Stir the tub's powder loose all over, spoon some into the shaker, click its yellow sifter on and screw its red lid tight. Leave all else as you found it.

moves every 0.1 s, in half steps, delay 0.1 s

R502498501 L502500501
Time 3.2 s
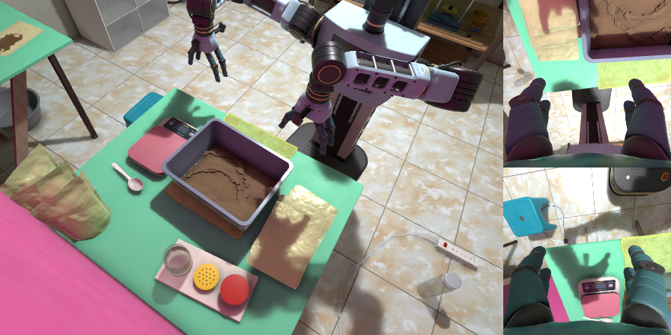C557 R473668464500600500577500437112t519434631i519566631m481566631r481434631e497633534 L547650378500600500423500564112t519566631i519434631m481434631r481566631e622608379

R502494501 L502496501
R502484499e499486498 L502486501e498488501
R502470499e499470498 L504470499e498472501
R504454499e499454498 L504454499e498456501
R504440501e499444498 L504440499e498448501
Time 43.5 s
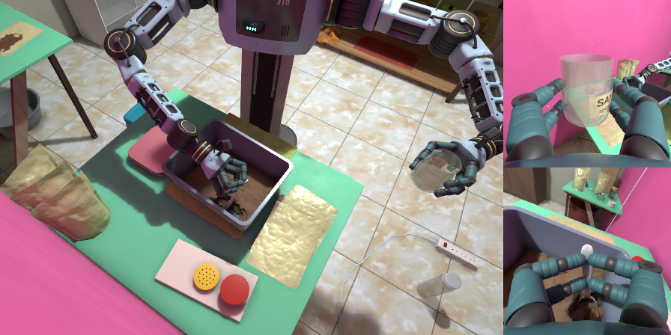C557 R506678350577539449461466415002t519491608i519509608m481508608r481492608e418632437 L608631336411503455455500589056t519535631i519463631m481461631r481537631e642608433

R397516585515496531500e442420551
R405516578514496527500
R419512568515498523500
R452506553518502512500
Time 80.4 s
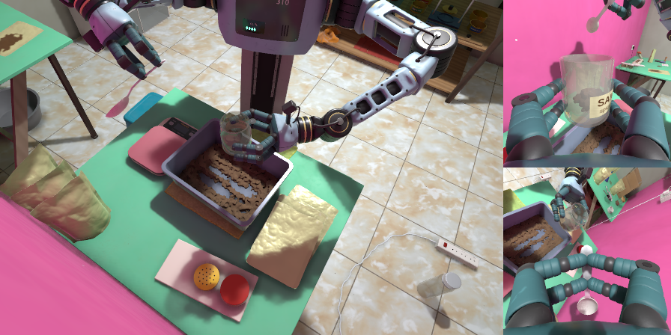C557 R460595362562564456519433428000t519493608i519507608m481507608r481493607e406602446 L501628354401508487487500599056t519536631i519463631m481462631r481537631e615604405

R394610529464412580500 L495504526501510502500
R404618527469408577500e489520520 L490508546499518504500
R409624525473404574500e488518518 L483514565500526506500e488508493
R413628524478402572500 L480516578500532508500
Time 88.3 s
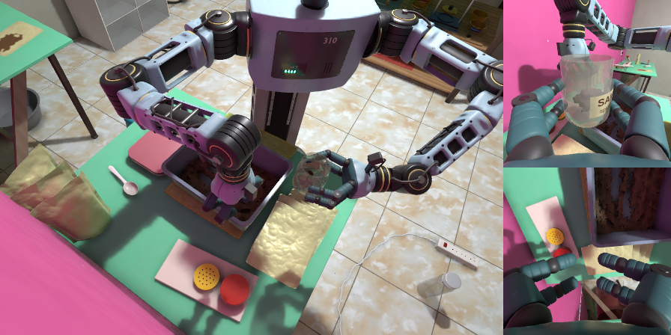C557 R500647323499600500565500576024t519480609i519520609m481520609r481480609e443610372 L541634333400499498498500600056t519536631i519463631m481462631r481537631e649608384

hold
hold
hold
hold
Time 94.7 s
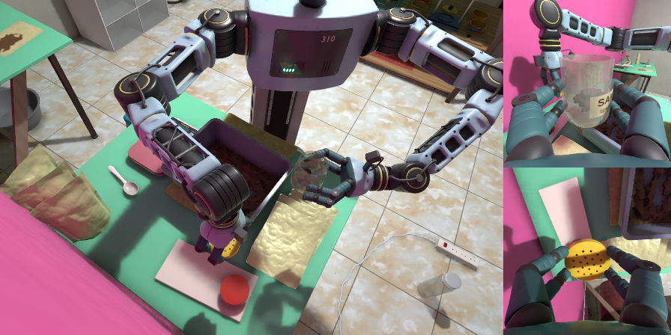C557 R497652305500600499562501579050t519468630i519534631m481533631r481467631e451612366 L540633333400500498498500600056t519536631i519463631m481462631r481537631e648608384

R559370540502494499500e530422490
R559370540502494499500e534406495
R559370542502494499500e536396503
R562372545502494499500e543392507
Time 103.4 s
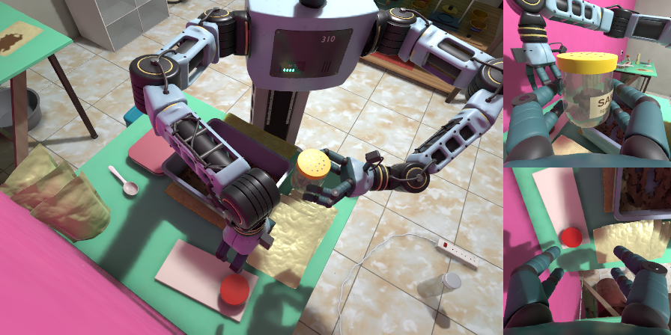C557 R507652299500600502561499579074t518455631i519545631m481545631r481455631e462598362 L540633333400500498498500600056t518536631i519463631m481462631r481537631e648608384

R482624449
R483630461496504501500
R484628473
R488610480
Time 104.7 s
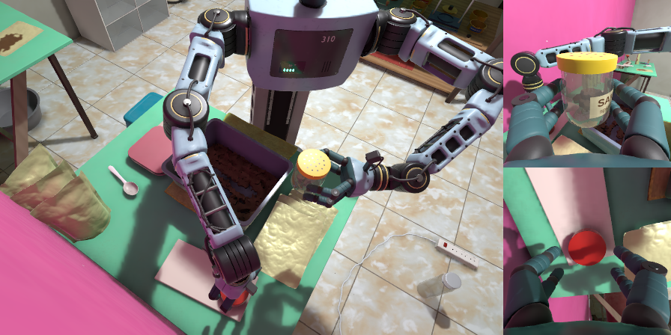C557 R502685287500600500564500577074t518455631i519545631m481545631r481455631e474616358 L540633333400500498498500600056t518536631i519463631m481462631r481537631e648608384

R501544504
R501550504
R501550504
R499540502
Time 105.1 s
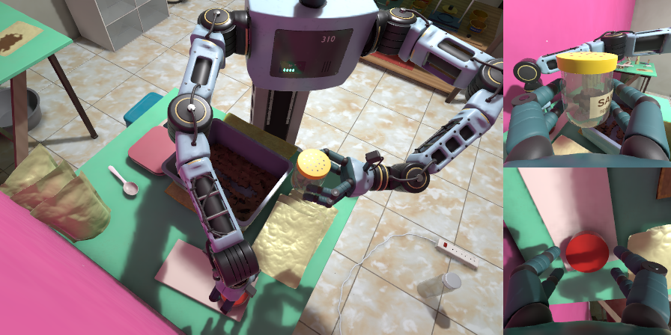C557 R502692287500600500564500577074t518455631i519545631m481545631r481455631e476619358 L540633333400500498498500600056t518536631i519463631m481462631r481537631e648608384

R501530504t500505500i500494500m500493500r500506500
Rt500511500i500488500m500487500r500512500
R501506504500502500500t500511500i500488500r500512500
R499500502t500503500i500494500m500494500r500506500
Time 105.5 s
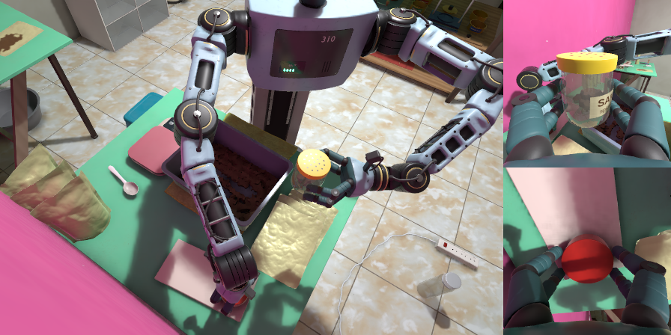C557 R502697287500600500564500577068t518458631i519542631m481542631r481458631e478623358 L540633333400500498498500600056t518536631i519463631m481462631r481537631e648608384

Rt500514498i500476496m500477496r500522496
Rt500527493i500458487m500459487r500540487
Rt500533490i500451480m500452480r500547481
hold
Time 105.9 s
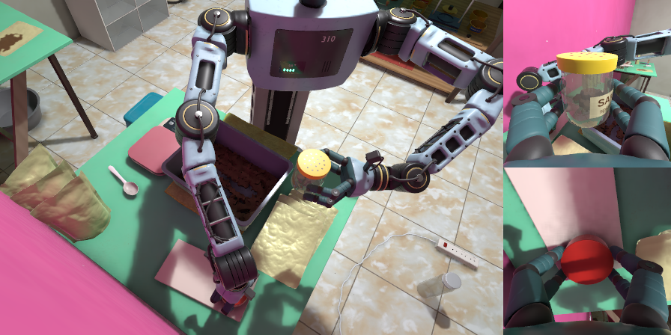C557 R502698287500600500564500577058t519463631i519538631m481536631r481464631e479623358 L540633333400500498498500600056t518536631i519463631m481462631r481537631e648608384

Rt500530491i500452481m500453481r500545482
R501492504t499528492i500454482m500455482r500543483
R501478504i500455483m500456483r500542484
R501452504t499527493i500456484m500457484r500541485e485470500
R499422504
R503396510
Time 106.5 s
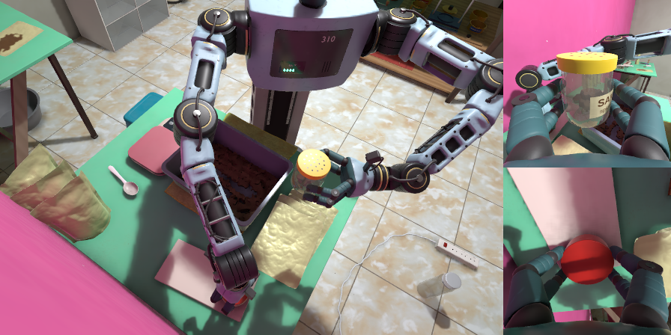C557 R503695287500600500564500577058t519464630i519538631m481536631r481464631e477621358 L540633333400500498498500600056t518536631i519463631m481462631r481537631e648608384

R508380514500496500500
R515372525500482500500t499526493
R524368533500464500500e471436506
R528368540502444499500e475438509
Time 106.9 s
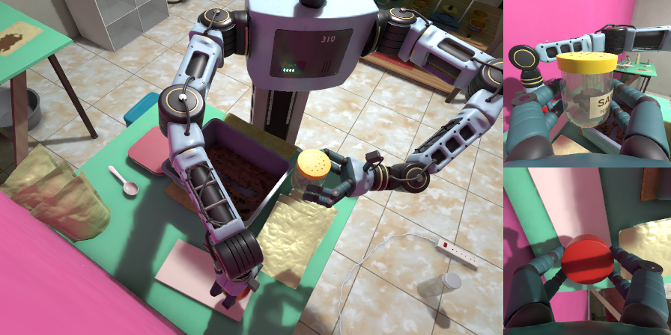C557 R504678289500600500563501578058t519463630i519538631m481536631r481464631e471612358 L540633333400500498498500600056t518536631i519463631m481462631r481537631e648608384

R533368543502432499500e484434511
R533368545502426499500e490442509
R533366545502424499500e498444509
R535366544502422499500e505448509
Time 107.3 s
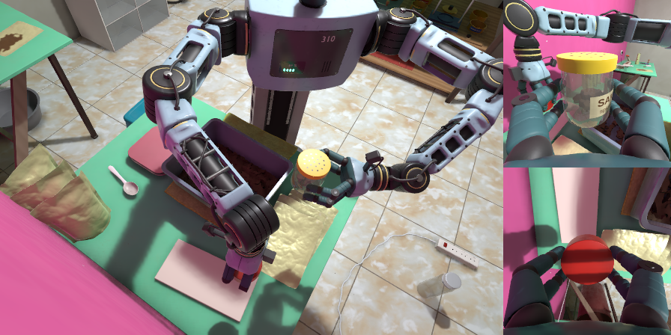C557 R508658295500600499534501594058t519463630i519538631m481536631r481464631e466601360 L540633333400500498498500600056t518536631i519463631m481462631r481537631e648608384

R535366544502420499500e513448509
R536368546500420500500e518448505
R536368546501422502500e525448508
R536368548501422502500e529448508
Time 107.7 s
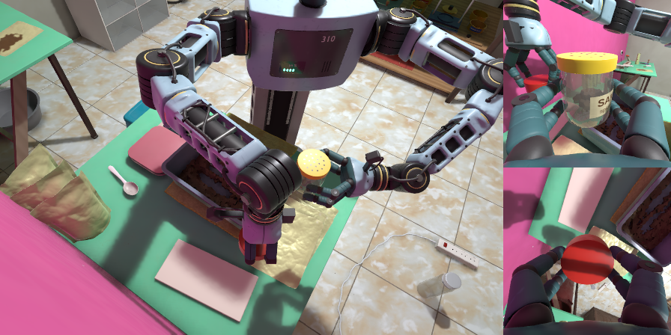C557 R514637301500600499492501600058t519463630i519538631m481536631r481464631e467593361 L540633333400500498498500600056t518536631i519463631m481462631r481537631e648608384

R539370550502422501500e536448511
R548386561502422499500
R561408577502422499500
R573438590500432500500
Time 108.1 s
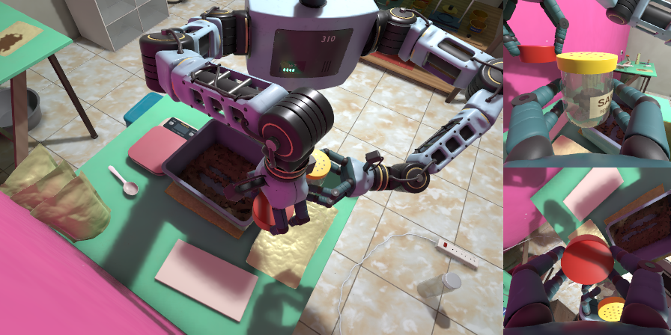C557 R520616309500600500452500587058t519463630i519537631m481536631r481464631e471584363 L540633333400500498498500600056t518536631i519463631m481462631r481537631e648608384

R580464600500448500500
R577488597500468500500
R570506589502484499500e513492501
R555514570
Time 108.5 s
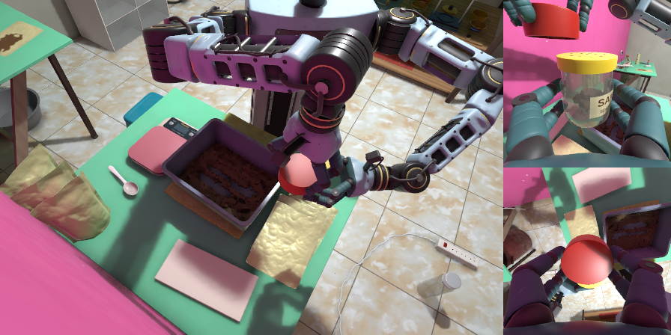C557 R532608323500600499426501567058t519463630i519537631m481536631r481464631e473581364 L540633334400500498498500600056t518536631i519463631m481462631r481537631e648608384

R540518553
R524514535502500499500
hold
hold
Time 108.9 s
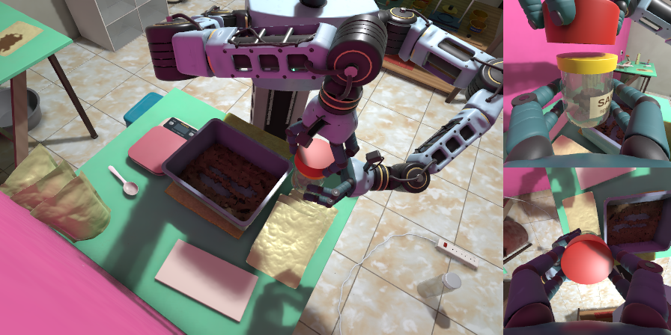C557 R539611332500600499424500565058t519463630i519537631m481536631r481464631e474580364 L540633333400500498498500600056t518536631i519463631m481462631r481537631e648608384

R501500504
hold
hold
R501502502
R501508502
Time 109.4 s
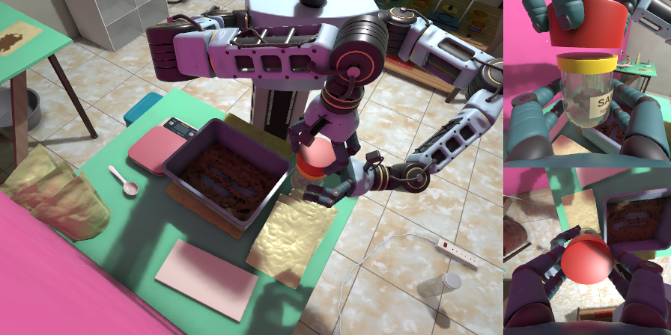C557 R540611333500600500424500565058t519463630i519537631m481536631r481464631e474581364 L540633333400500498498500600056t518536631i519463631m481462631r481537631e648608384

R501514502
R499518502
R499516502
R499512502
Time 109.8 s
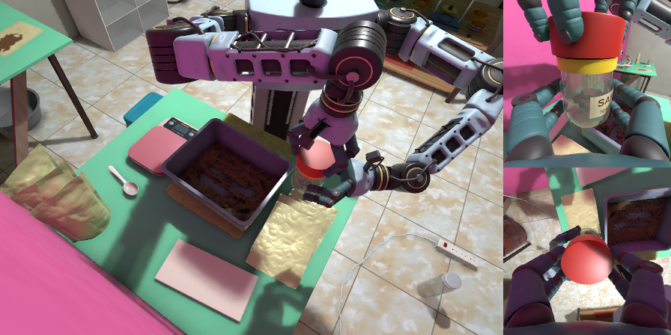C557 R540613333500600500424500565058t519463630i519537631m481536631r481464631e474581364 L540633333400500498498500600056t518536631i519463631m481462631r481537631e648608384

R499508502
hold
Rt499526494i501456484m501457484r501541485
Ri501456484m501457484r501541485
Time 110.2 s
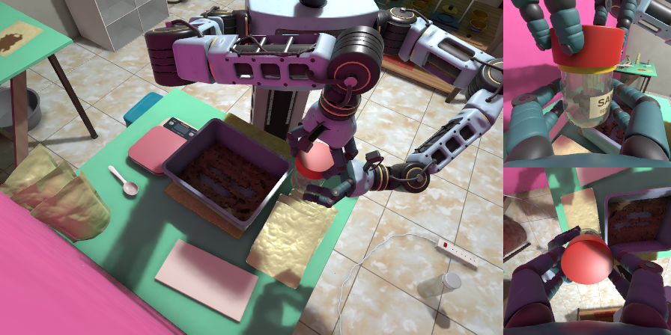C557 R540615333500600500424500565058t519463630i519537631m481536631r481464631e473582363 L540633333400500498498500600056t518536631i519463631m481462631r481537631e648608384

Ri501456484m501457484r501541485
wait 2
R499502502t500527494i501456484m501457484r501541485
R499508502i501456484m501457484r501541485
R499516502i501456484m501457484r501541485
R499522502i501456484m501457484r501541485
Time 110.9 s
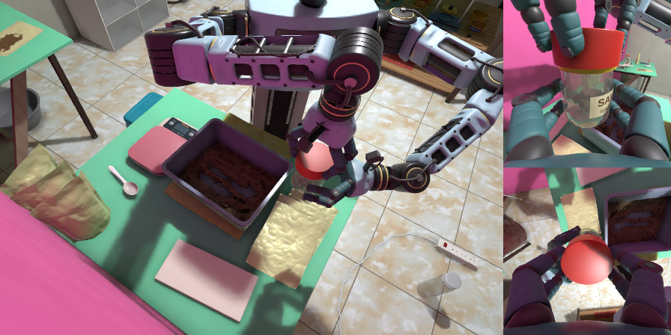C557 R540616333500600500424500565058t519464630i519538631m481536631r481464631e473582363 L540633333400500498498500600056t518536631i519463631m481462631r481537631e648608384

R499522502t499526494i501456484m501457484r501541485
R499518502500508500500i501456484m501458484r501541485
R498510501500544500500i501457484m501458484r501541485e499496502
R498506501500588500500i501457484m501458484r501541485e500488506
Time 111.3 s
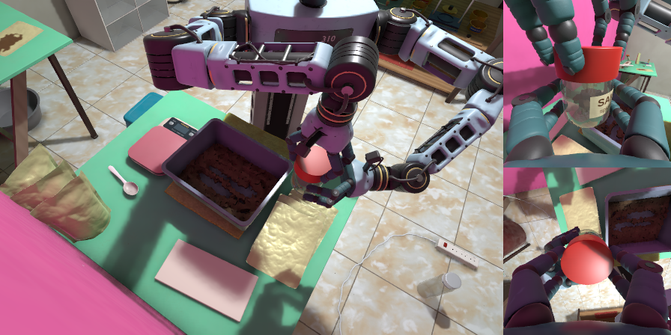C557 R540619333500600500426500567058t519463630i519537631m481536631r481464631e472584363 L540634333400500498498500600056t518536631i519463631m481462631r481537631e648608384

R498504501498624501500i502457484m502458484r502541485
R499504502498642501500i502457484m502458484r502541485
R499504502498646501500i502457484m502458484r502541485e500482508
R499504502500648500500i502457484m502458484r502541485
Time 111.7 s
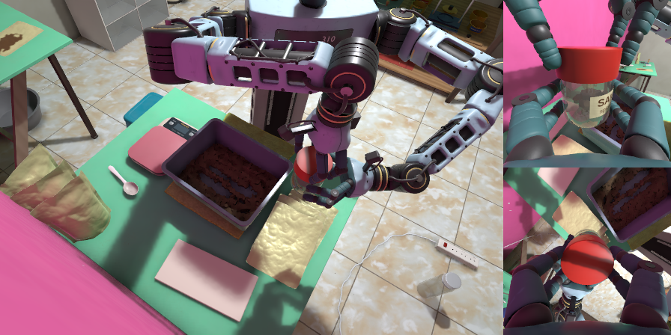C557 R540619333500600500470500595058t519463630i519537631m481536631r481464631e472582364 L540634333400500498498500600056t518536631i519463631m481462631r481537631e648608384

R499502502500648500500i502457484m502458484r502541485e501476512
R499502502500648500500i502457484m502458484r502541485
R499502502500648500500i502457484m502458484r502541485e503476512
R499504502500648500500i502457484m502458484r502541485
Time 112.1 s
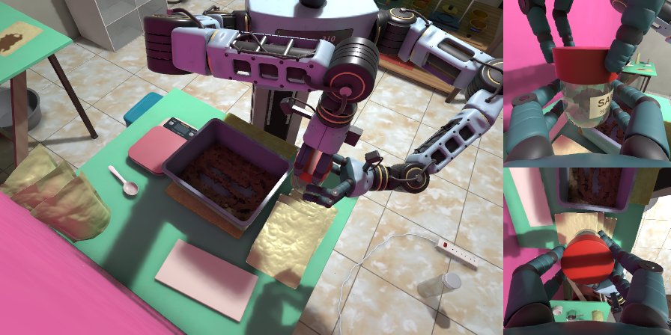C557 R540619333500600500548500588058t519463630i519537631m481536631r481464631e472578366 L540634334400500498498500600056t518536631i519463631m481462631r481537631e648608384

R499504502500648500500i502457484m502458484r502541485e507476511
R499504502500648500500i502457484m502458484r502541485
R499502502500648500500i502457484m502458484r502541485e506474515
R499502502500648500500i502457484m502458484r502541485
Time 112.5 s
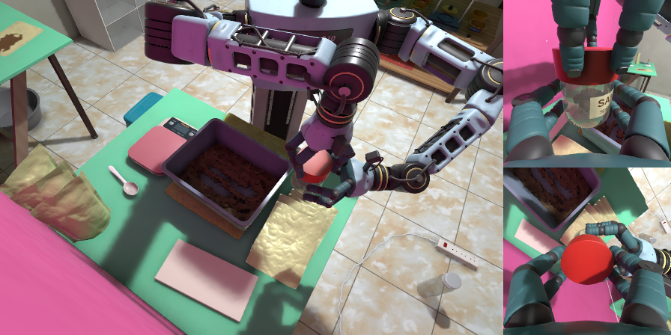C557 R540619333500600500599500516058t519463630i519537631m481536631r481464631e472575368 L540634334400500498498500600056t518536631i519463631m481462631r481537631e648608384

R499502502500648500500i502457484m502458484r502541485e509474516
R499502504500648500500i502457484m502458484r502541485
R501502504500648500500i502457484m502458484r502541485e511472518
R501502504500648500500i502457484m502458484r502541485
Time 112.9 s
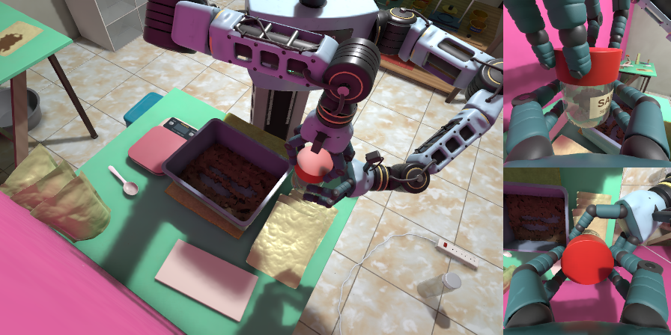C557 R540619333500600500580500440058t519463630i519537631m481536631r481464631e473570370 L540634333400500498498500600056t518536631i519463631m481462631r481537631e648608384

R501502502499648498500i502457484m502458484r502541485e512472520
R499502502499648498500i502457484m502458484r502541485
R499502502499648498500i502457484m502458484r502541485e515472523
R499502502499648498500i502457484m502458484r502541485
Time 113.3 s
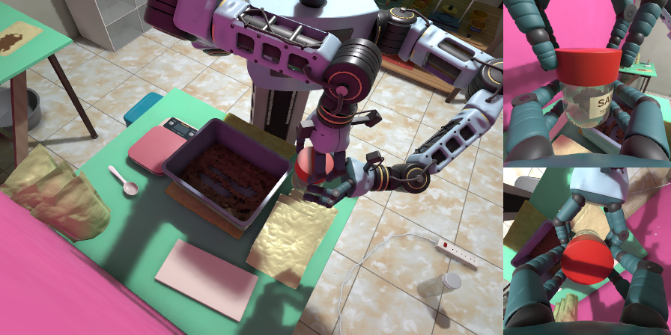C557 R540619333500600500512500401058t519463630i519537631m481536631r481464631e475566374 L540634333400500498498500600056t518536631i519463631m481462631r481537631e648608384

R501500502499648498500i502457484m502458484r502541485e512484513
R501500502499648498500i502457484m502458484r502541485e505494503
R501500502500648500500i502457484m502458484r502541485
R499502502500648500500t499526495i502457484m502458484r502541485e501502496
